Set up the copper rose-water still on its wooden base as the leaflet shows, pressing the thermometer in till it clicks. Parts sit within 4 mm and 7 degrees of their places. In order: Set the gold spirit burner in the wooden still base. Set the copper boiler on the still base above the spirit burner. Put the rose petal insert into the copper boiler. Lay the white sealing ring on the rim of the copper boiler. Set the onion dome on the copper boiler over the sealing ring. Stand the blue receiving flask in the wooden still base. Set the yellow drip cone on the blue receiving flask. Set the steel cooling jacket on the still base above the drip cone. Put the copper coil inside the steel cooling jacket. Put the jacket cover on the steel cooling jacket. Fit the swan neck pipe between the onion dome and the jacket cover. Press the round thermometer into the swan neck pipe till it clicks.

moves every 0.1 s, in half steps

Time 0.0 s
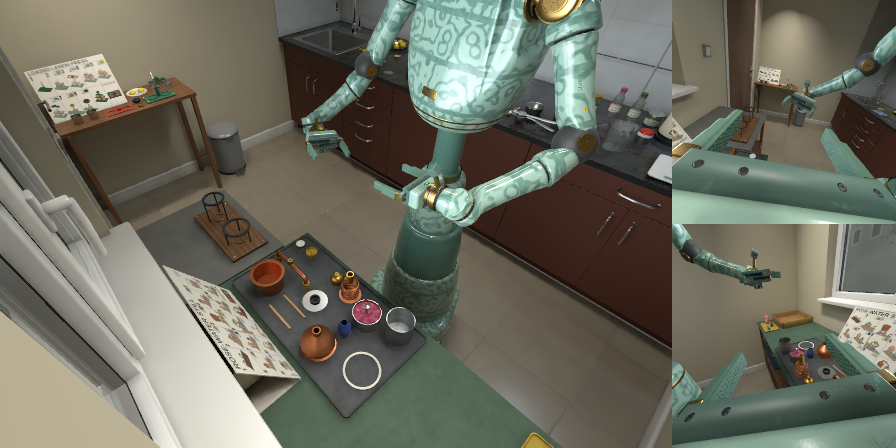C543 R489674518536506407408486463110e520620578 L528649455429507570571505571110e630614436

hold
L507500484500496500500
L515500462500488500500
L528500437500478500500
L538498413500470500500
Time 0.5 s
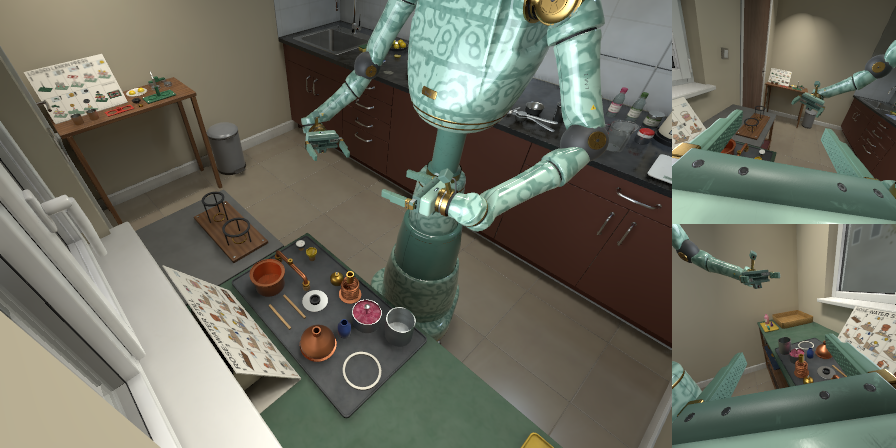C543 R489674518536506407408486463110e520620578 L533649445421508561562505579110e635613435

L547498403500466500500
L552500401500466500500
L558500405500466500500
L564498407501464502500
L570500413501464502500
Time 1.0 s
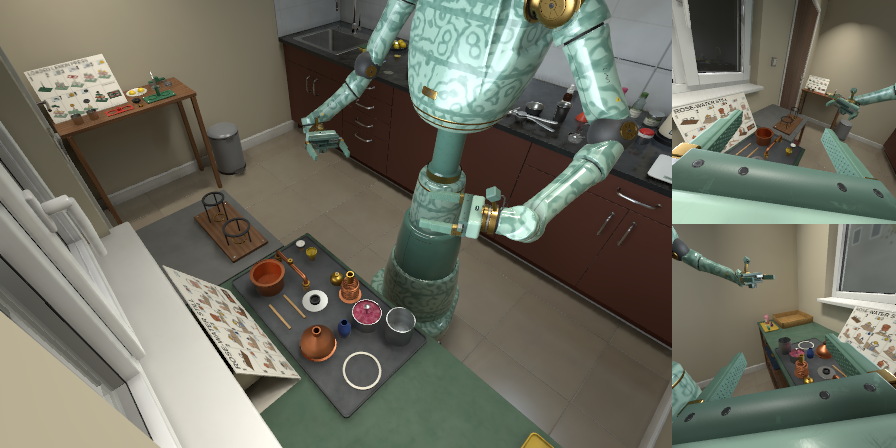C543 R489674518536506407408486463110e520620578 L549649418406507533533505594110e649609438

L578500416500464500500
L583500423500464500500
L587500428500464500500
L590500435501464502500
L595500442501464502500
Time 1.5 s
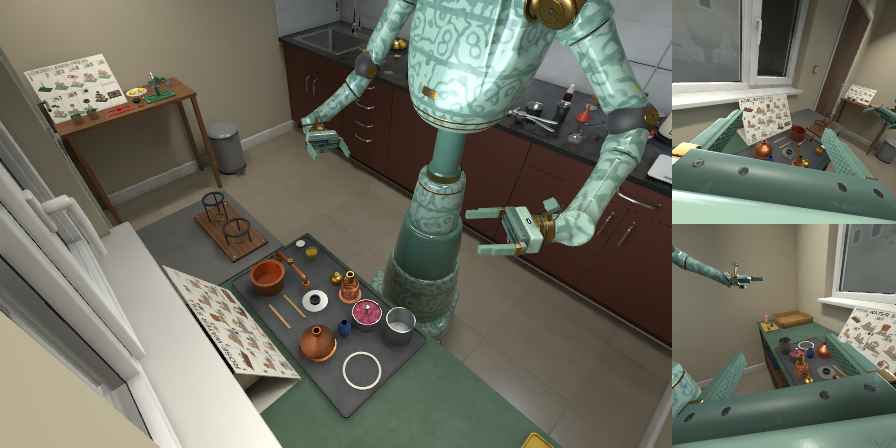C543 R489674518536506407408486463110e520620578 L573649398400508500500505600110e663605446

L598500449500464500500
L598500454500466500500
L583500464501472502500
L559500476501478502500
L533500486500488500500
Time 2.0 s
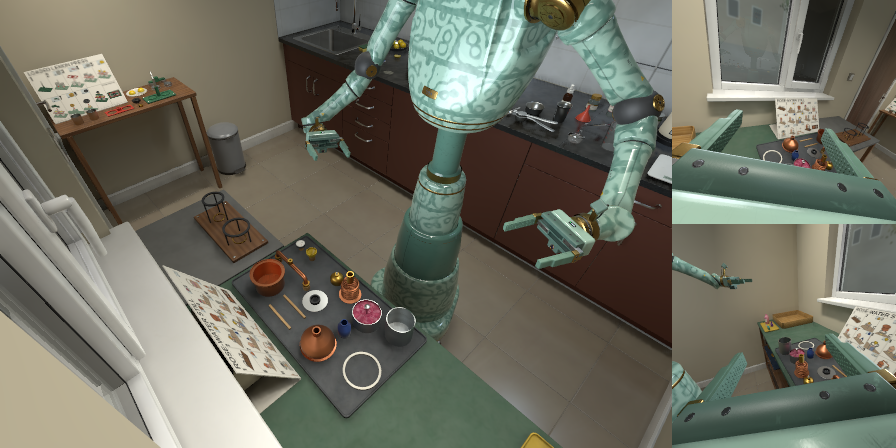C543 R489674518536506407408486463110e520620578 L595649389404508475475505597110e672603456

L511500495500496500500
L502500499
hold
hold
R500498500
R498496494500498506500
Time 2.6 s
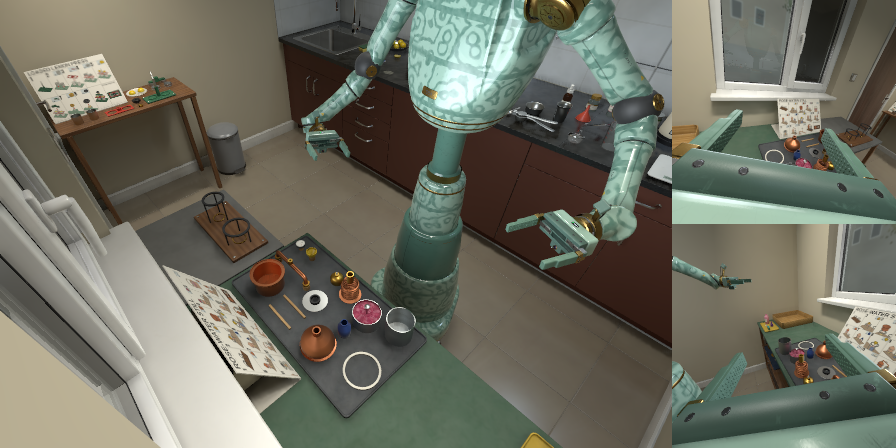C543 R489674518537507407408485463110e520620578 L596649388404508474474505596110e672603457

R494494485500492515500
R489490474500488526500
R483486464502484536500e487492488
R481482454499478546500e482488488
R478476446497474557500e477486481
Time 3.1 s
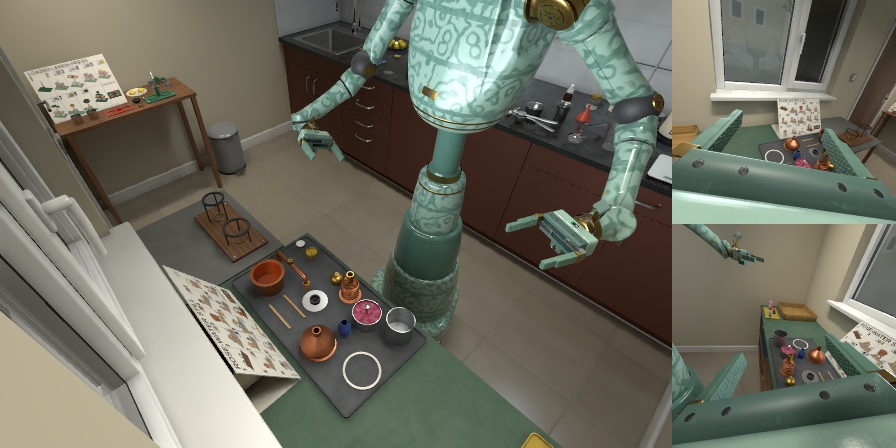C543 R485671508546520414425457450110e516618575 L596649388404508474474505596110e672604457

R476470436497468566500e478484477
R479464427493464574500e472480475 L500500500
R480458420488458583500e472478475
R483446416482448594500e469474472
R486432417476434605500e463468474
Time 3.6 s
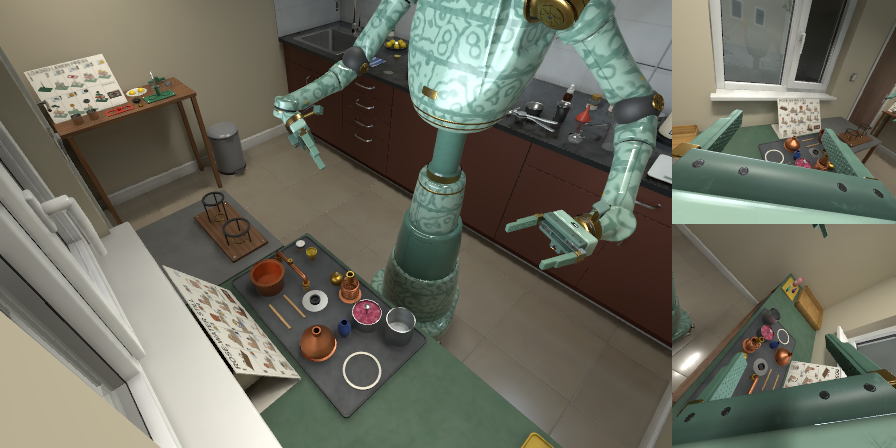C543 R480658486551550430503418443110e509612568 L595649388404508474474505597110e672604457

R489422427469424610500e461464479
R495418440467414609500e461462484
R501418450467406609500e462460485
R510422455467402604500e462458487
R517424463471396603500e463456489
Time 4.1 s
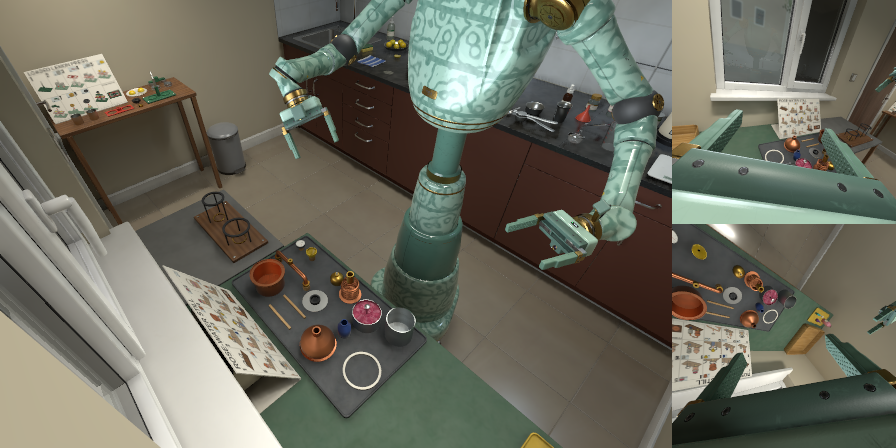C543 R481637471535578448593469517110e498602563 L595649388404508474474505597110e672603457

R524432469476392600500e464454491
R531440476482390594500e467454492
R534450484486390588500e469454493
R537458491491392584500e471454497
R539468499497398577500e473454498
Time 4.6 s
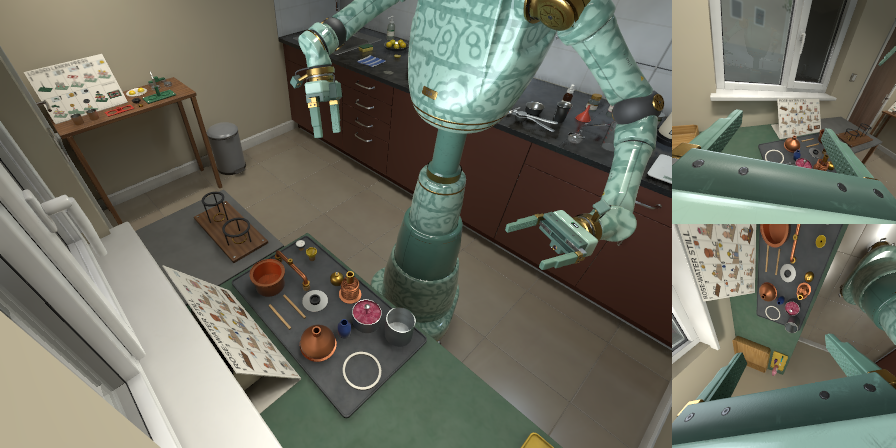C543 R490623466509590458524539589110e490589561 L595649388404508474474505597110e672604457

R539474506501400571500e476456499
R534482510504406563500e481462501
R531488513506414556500e484464502
R530492516508422551500e484464502
R525498520508434542500e486470503
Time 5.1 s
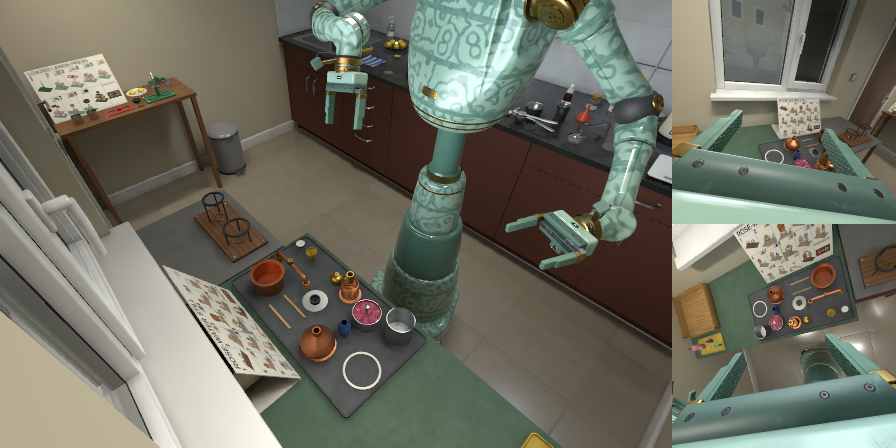C543 R499619470490591460432523570110e484578561 L595649388404508474474505597110e672603457

R521500520510442535500e489476505
R518498517508452529500e492478501
R514500514507462523500e494482500
R509500511507472517500e496488502
R505500507504484509500e498494501
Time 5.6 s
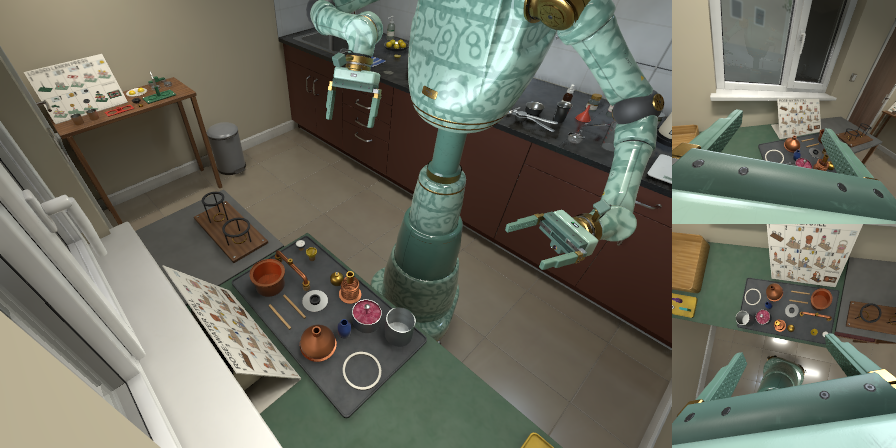C543 R503619474484591461408501540110e482573562 L596649388404508474474505597110e672603457

R502500504e498496501
hold
R500500500500500500500
hold
hold
R501502502 L500502500
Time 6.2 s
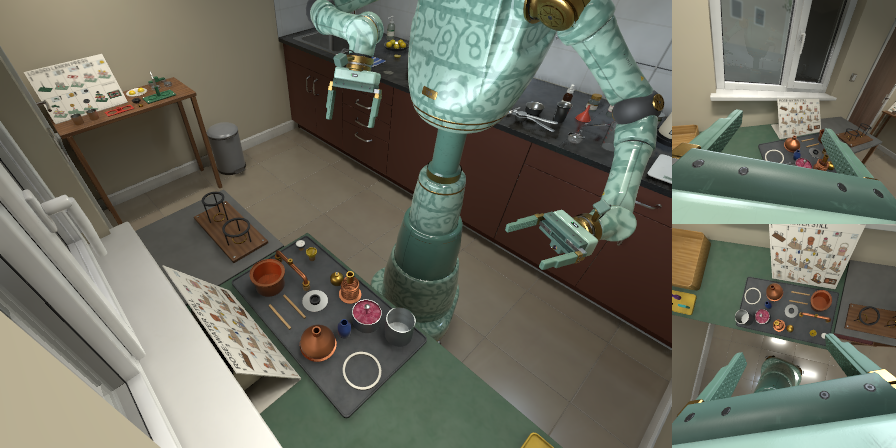C543 R503620474483591461408500539110e482573562 L595649388404508474474505597110e672604457

R501508502e500504500 L500508500e498508501
R500514500e497508499 L500514500e498518505
R500520500e497514499 L500520500e499528507
R500526500e497522499 L498526501e498534505
R500532500e497528499 L500534500e498538505
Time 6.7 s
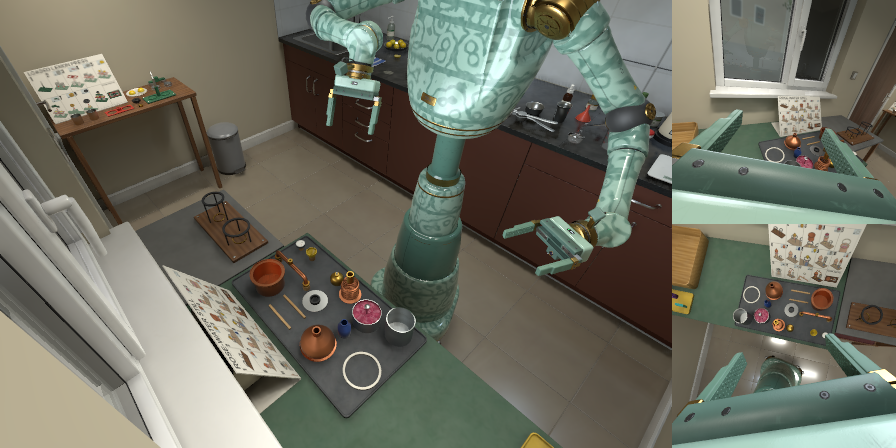C543 R503625474483591461408500539110e481576562 L595655388404508474474505597110e671609458

R500538500e497532499 L500538500e498542505
R501546502e498538501 L501544502e495546504
R501550502e500542500 L501550502e493548503
R500548500e500542500 L500548500e494548502
R500544500e499540498 L500544500e496546502
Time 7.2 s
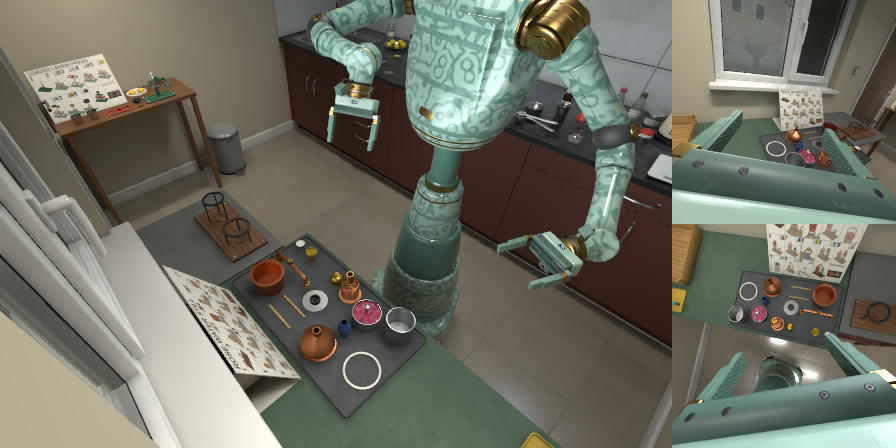C543 R503638474483591461408500539110e481587561 L595668388404508474474505597110e670622459

R500540500e497536499 L500540500e499542503
R501540502e497538499 L501540502e499542503
R501540502e498538501 L500540500e499542503
R501540502e497538499 L500542500e499544503
R500542500e497540499 L500542500e499544503
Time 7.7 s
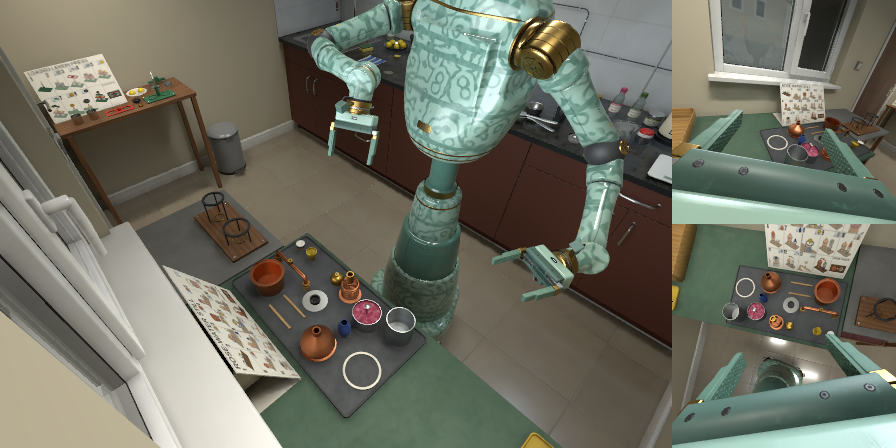C543 R503650474483591461408500539110e481597561 L595679388404508474474505597110e669634459

R500542500e499540498 L500542500e499544503
R500544500e499540498 L500544500e496544502
R500540500e497540499 L501540502e499542503
R500536500e497538499 L501536502e501540502
R500542500e497540499 L500542500e498542501
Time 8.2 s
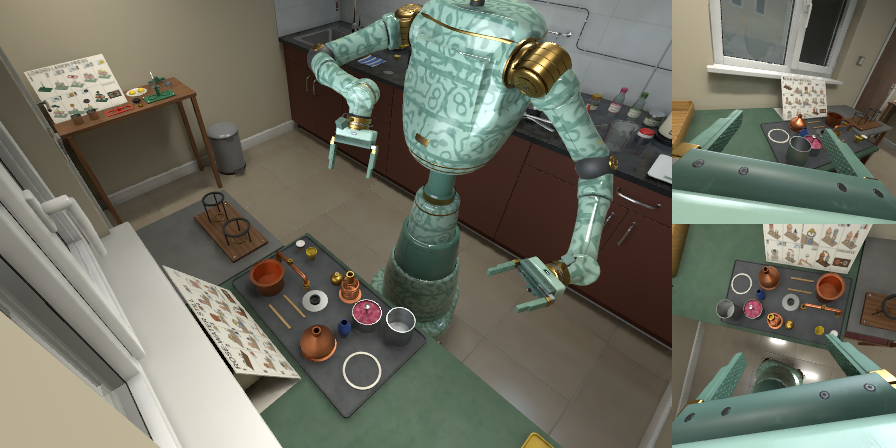C543 R503661474483591461408500539110e480608561 L595691388404508474474505597110e669646460

R500542500e497540499 L500542500e498544501
R500542500e497540499 L500542500e499544503
R501542502e497540499 L501542502e499542503
R501540502e497538499 L501540502e499540503
R500538500e497536497 L500538500e499540503
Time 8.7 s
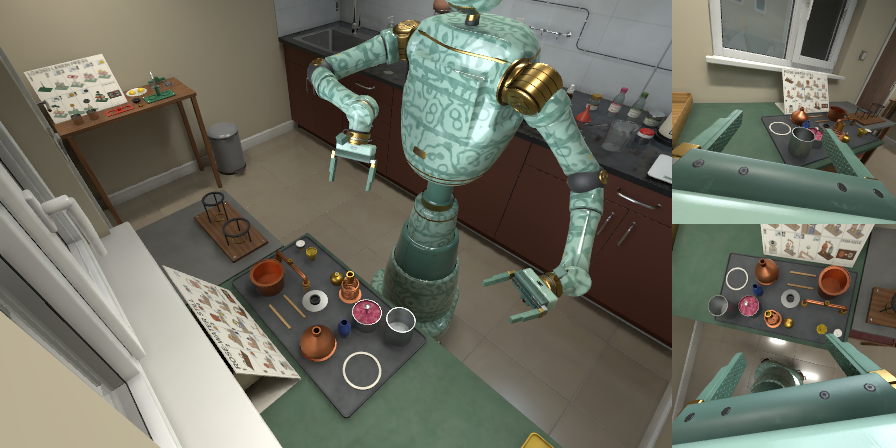C543 R503673474483591461408500539110e479619560 L595703388404508474474505597110e668658460

R500540500e497540497 L500540500e498542501
R500544500e497542497 L500544500e496542502
R500542500e495540498 L500542500e496542502
R500540500e495540498 L500540500e499542503
R501542502e495542498 L500540500e499542503
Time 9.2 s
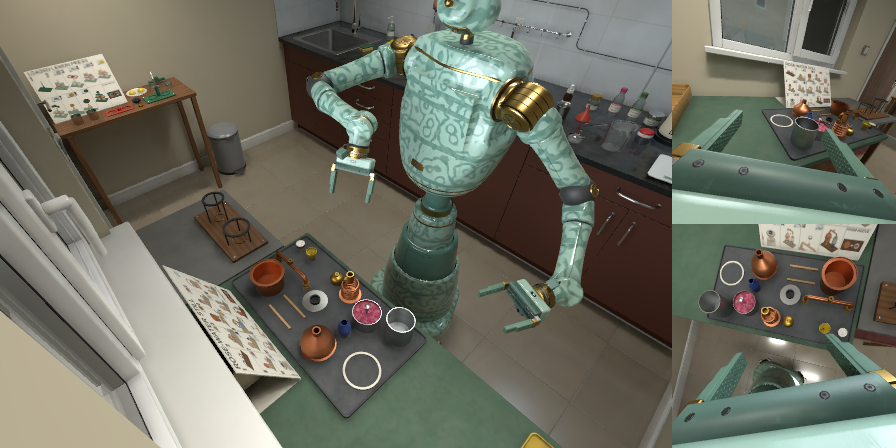C543 R503685474484591461408500539110e478630560 L595714388404508474474505596110e668670460

R501542502e495542498 L502542499e497542503
R500540500e494540496 L500540500e496542502
R500542500e494540496 L501544502e496542502
R500542500e494540496 L501542502e496540502
R500538500e494538496 L500536500e498538501
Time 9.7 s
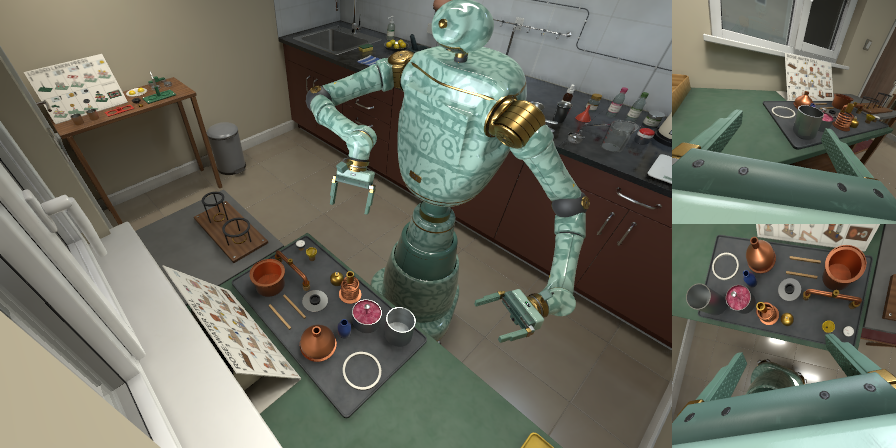C543 R503696474483591461408500539110e476641559 L596726388404508474474505597110e667681461

R500540500e494538496 L500538500e496540502
R500542500e492538497 L500540500e496540502
R500538500e492538497 L500540500e496540502
R501538502e491538495 L500540500e496540502
R501540502e491538495 L500538500e495542504
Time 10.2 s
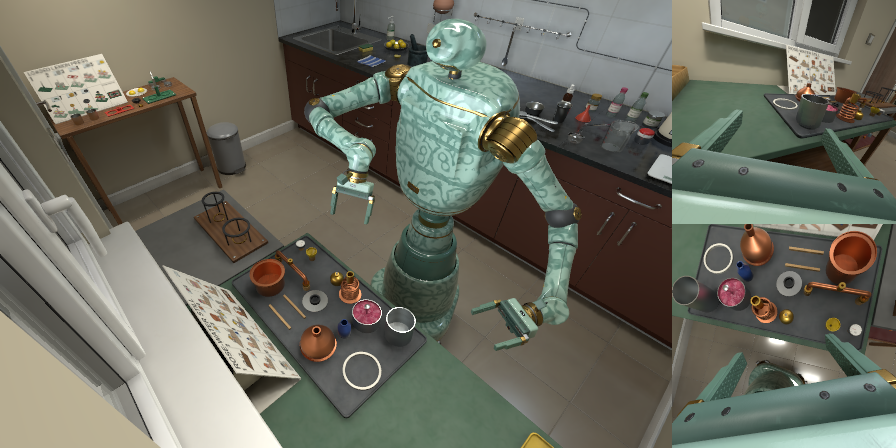C543 R503707474483591461408500539110e474652558 L596737388404508474474505596110e666692461

R500536500e491536493 L500536500e497540503
R500528500e489530494 L500530500e500536504
R500524500e491522495 L500524500e500528504
R500516500e494514496 L501516502e499520503
R501510502e497506497 L501510502e497512503
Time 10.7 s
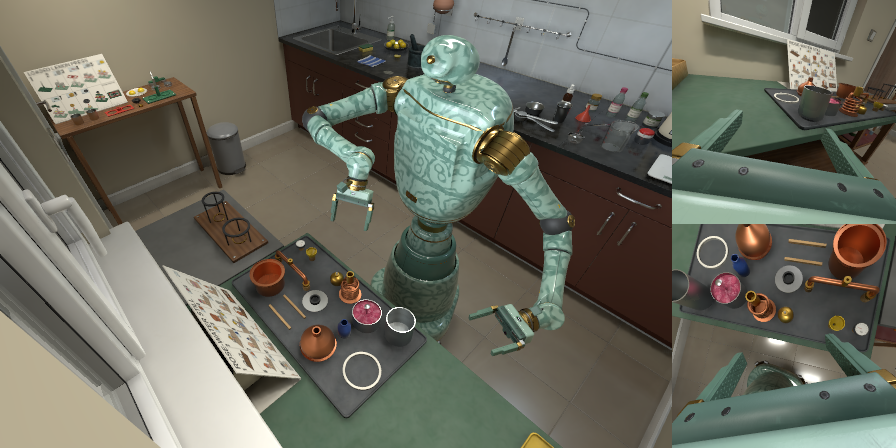C543 R503714474483591461408500539110e472659556 L595744388404508474474505597110e665701462

hold
hold
R499502498500500500490
R495516489504500498500
R489532479507500497481
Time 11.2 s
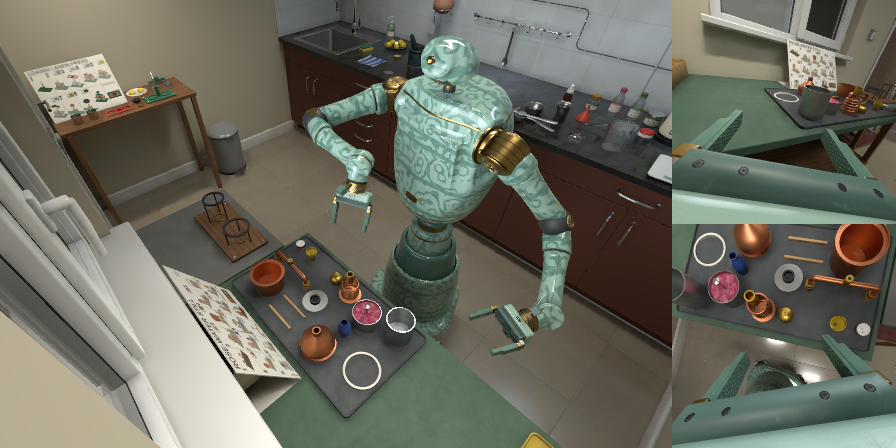C543 R502717472484591463408500539085e472660555 L595744388404508474474505597110e665702462

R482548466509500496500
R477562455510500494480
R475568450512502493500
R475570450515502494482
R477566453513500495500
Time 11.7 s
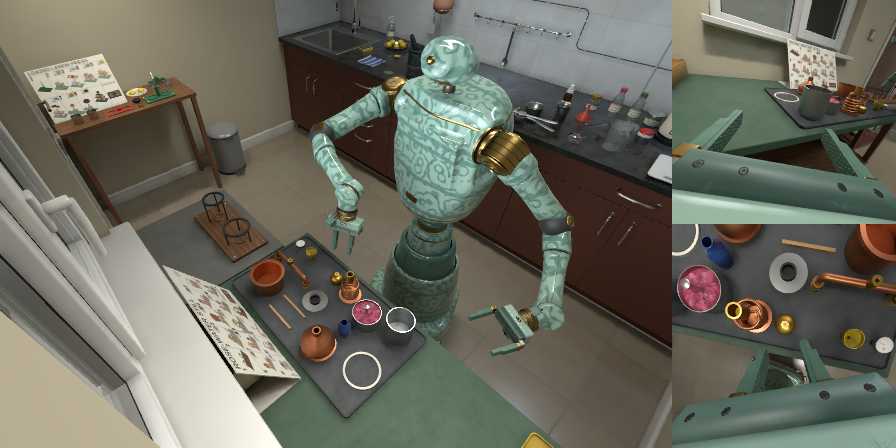C543 R496734460489596475408500540043e479668543 L595744388404508474474505596110e665702462

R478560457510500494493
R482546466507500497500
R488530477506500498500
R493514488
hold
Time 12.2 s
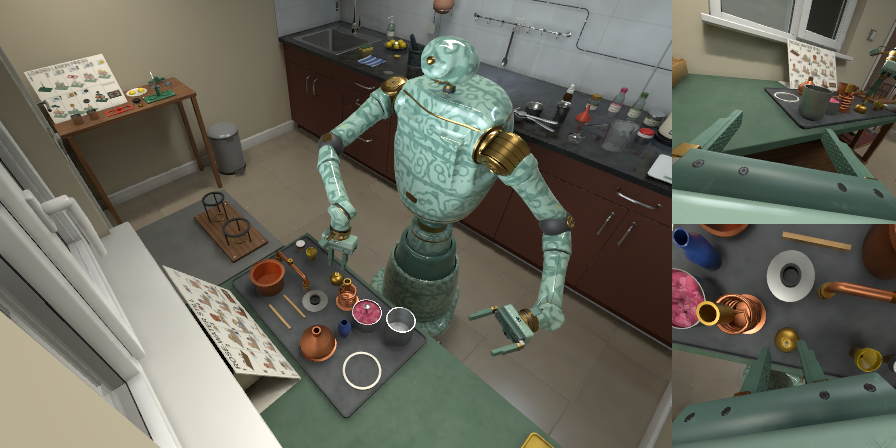C543 R493743453492598481408500540036e486673534 L595744388404508474474505596110e665702462

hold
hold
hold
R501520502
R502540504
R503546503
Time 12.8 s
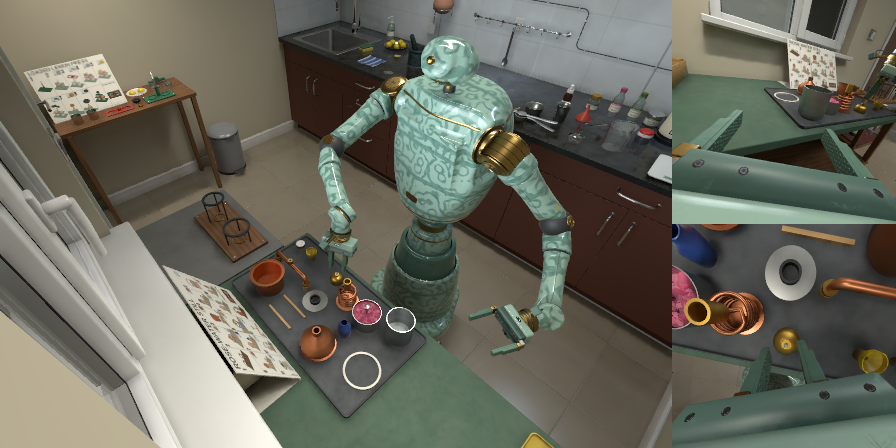C543 R493747453492598480408500540036e488675534 L595744388404508474474505597110e665702462

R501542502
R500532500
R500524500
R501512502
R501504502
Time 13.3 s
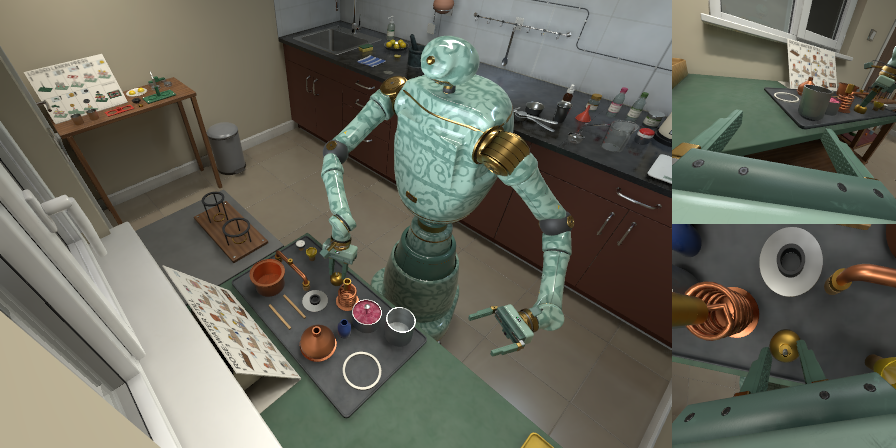C543 R493755453492598480408500540036e490679533 L595744388404508474474505597110e665702462

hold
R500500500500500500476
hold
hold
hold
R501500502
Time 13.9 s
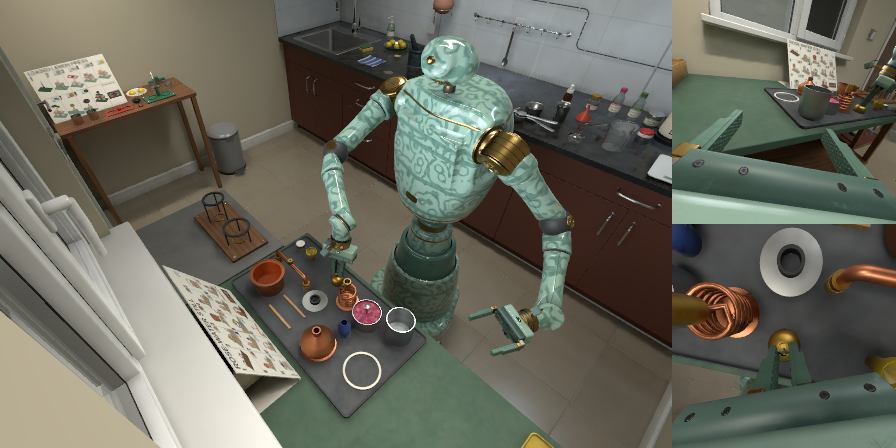C543 R493755453492598480408501540015e490679533 L595744388404508474474505597110e665702462

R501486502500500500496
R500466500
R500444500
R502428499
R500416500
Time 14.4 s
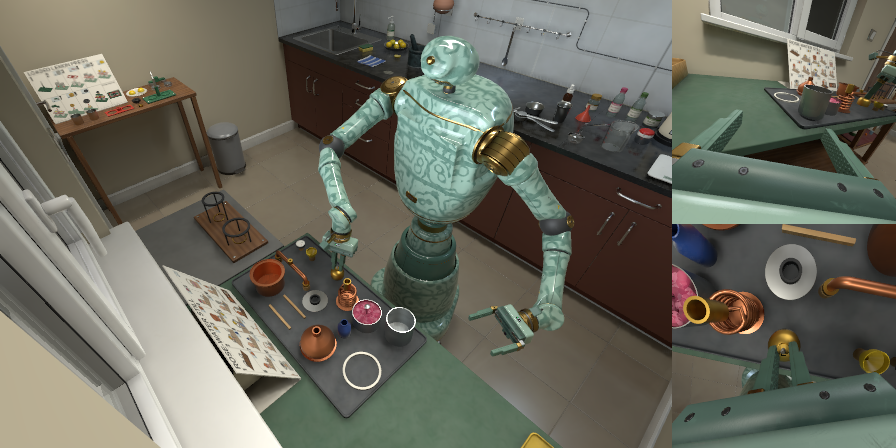C543 R493744453492598480408500540015e486674535 L595744388404508474474505597110e665702462

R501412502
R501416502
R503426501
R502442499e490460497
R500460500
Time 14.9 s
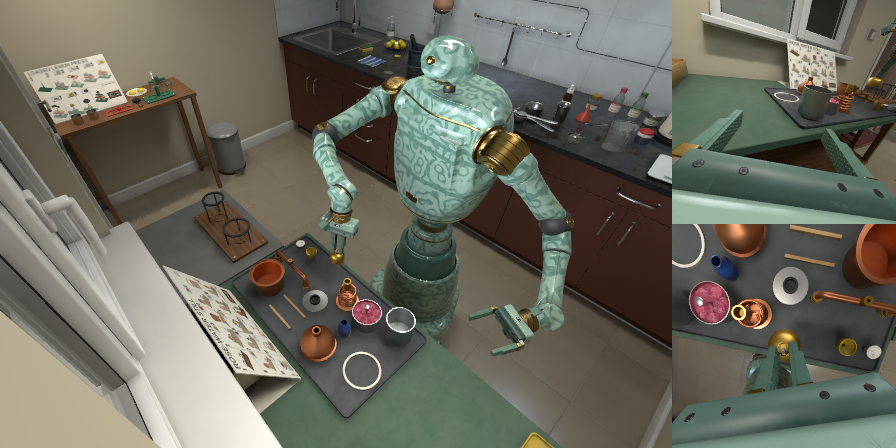C543 R493724453492598480408500539015e482662535 L595744388404508474474505597110e665702462

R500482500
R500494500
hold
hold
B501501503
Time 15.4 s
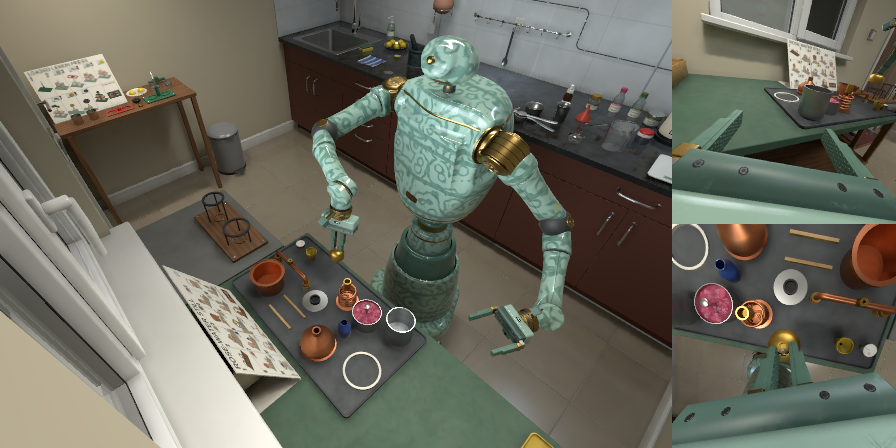C543 R493722453492598480408500539015e481661535 L596744388404508474474505596110e665702462

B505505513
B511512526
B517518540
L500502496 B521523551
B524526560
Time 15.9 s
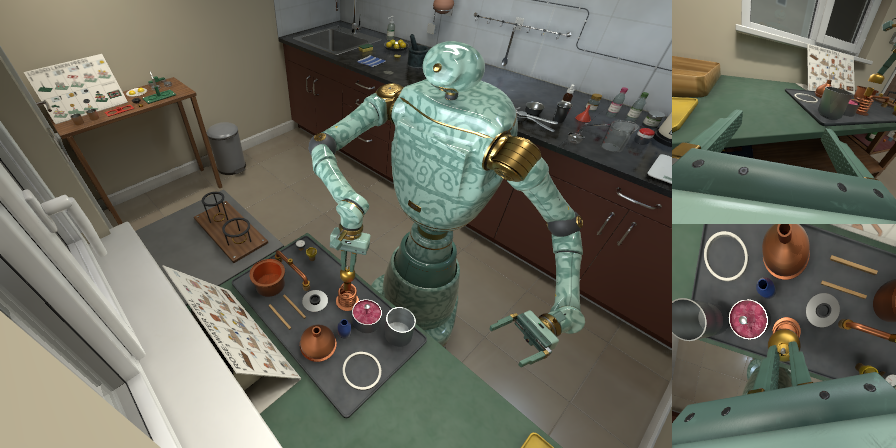C543 R504722429495598480404500526015e480661512 L614744378408508461461505592110e671702461

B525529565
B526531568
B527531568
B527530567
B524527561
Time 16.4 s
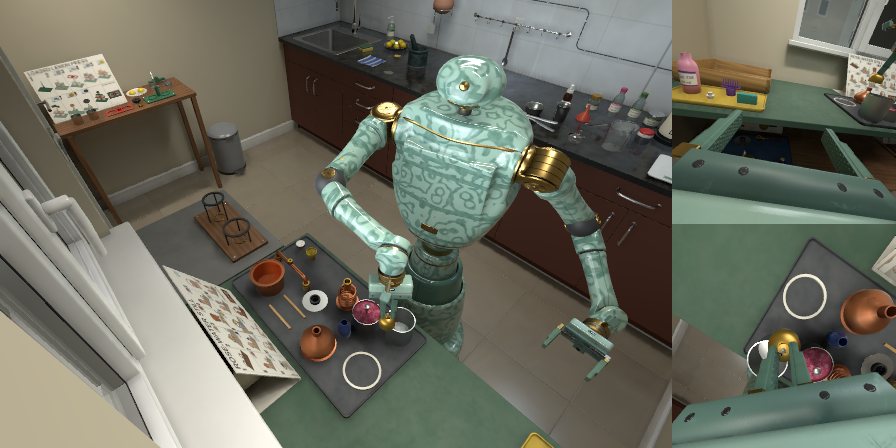C543 R531722388500598479400500501015e488661463 L651744367421508439439505579110e685702462

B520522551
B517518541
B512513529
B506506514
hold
